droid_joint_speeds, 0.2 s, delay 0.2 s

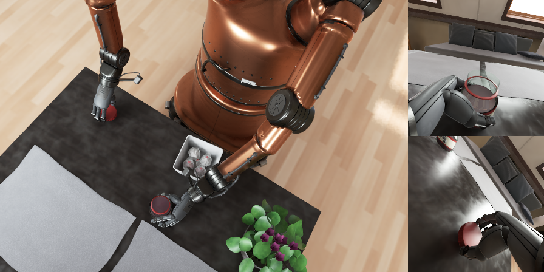R joints 32 77 -9 94 -32 -33 -12, 451 -307 490, 0 1 -100, 99 12 0, 49, tips 13 11 105, 17 73 106, 3 72 105, -10 67 102. L joints 18 111 10 43 -49 -32 63, 634 21 495, 33 -78 -53, -92 -40 1, 62, tips 13 -2 104, 17 -80 107, 4 -73 105, -11 -74 102. Torso joints 7. Camera 822 146 1597, -39 -11 -91, -52 85 12

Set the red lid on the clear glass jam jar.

[-0.17, -0.47, 0.13, 0.34, -0.34, 0.27, -0.02, 0.56, -0.007, -0.054, 0.015, -0.001, 0.031, 0.003, 0.003, 0.019, 0.003, 0.000, 0.006, 0.001, 0.01, -0.04, 0.00, 0.13, 0.10, -0.06, -0.12, 0.42, 0.000, 0.000, 0.000, 0.000, 0.000, 0.000, 0.000, 0.000, 0.000, -0.003, 0.034, 0.000, 0.000]
